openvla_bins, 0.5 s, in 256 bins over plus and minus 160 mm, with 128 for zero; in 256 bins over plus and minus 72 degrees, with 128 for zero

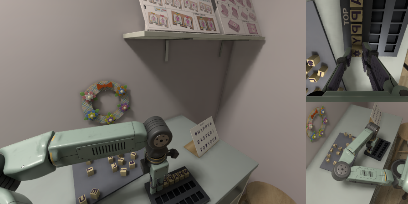R 5 300 478, -3 88 47, 41 44 -80, 23. Base. Camera 531, 0 -91 -41

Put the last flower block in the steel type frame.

127 139 135 122 129 126 0 128 128 128
